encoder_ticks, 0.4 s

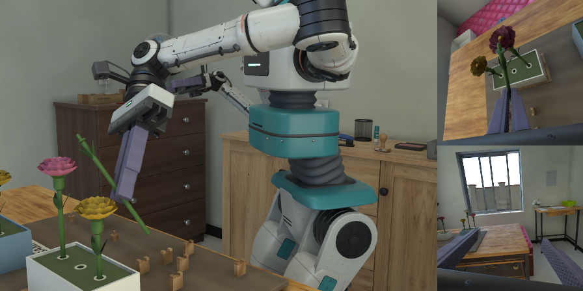R joints -28 22 65 133 -66 70 -32, 349 -361 1073, 84 53 -7, 51 -83 -23, 128. L joints 110 60 -118 105 -121 92 70, 513 475 953, 26 59 -76, 48 -77 -43, 5. Torso joints 340. Camera 529 1155 1139, -24 -96 -17, -97 24 0
1725,2297,2790,3563,1296,2842,1678,128,3297,2732,709,3239,672,3091,2839,5,340

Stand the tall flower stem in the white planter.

1725,2298,2791,3564,1296,2841,1680,128,3267,2694,710,3168,557,3077,3156,0,339
